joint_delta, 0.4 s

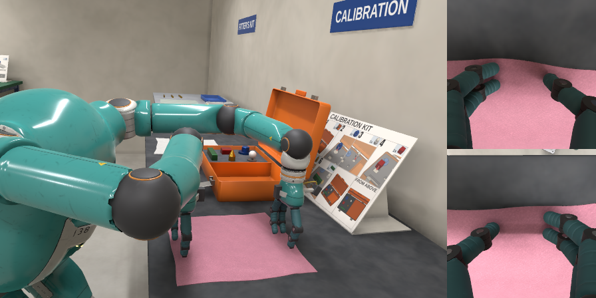R joints 114 44 -71 121 92 -91 -14, 371 -8 18, -1 2 -100, -45 89 2, 53, tips 0 -36 145, 12 34 147, -12 34 147. L joints 116 48 -76 76 -87 90 -9, 603 107 17, -1 1 -100, 46 -89 -1, 53, tips 0 36 145, 12 -35 146, -12 -34 146. Torso joints 340. Base. Camera 592 -732 441, -18 95 -25, 98 20 7

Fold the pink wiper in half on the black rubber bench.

R495502499500499505497480t500505500i500494500m500493500 L499496498493502503497481t500495500i500504500m500506500 B500500500
